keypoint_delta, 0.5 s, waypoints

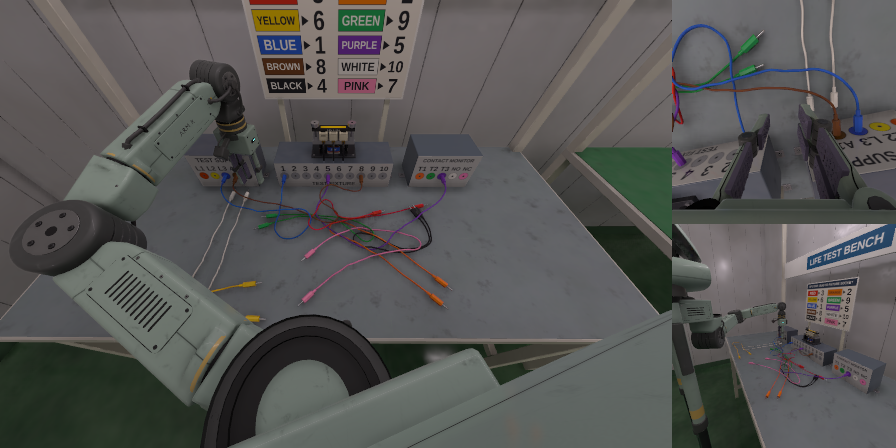R -243 425 509, 0 100 1, -97 0 23, 36. Base. Head -18 52. Camera 526, 0 79 62, 100 0 0

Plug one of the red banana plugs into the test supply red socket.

R692502466487499472518500527 B500500500
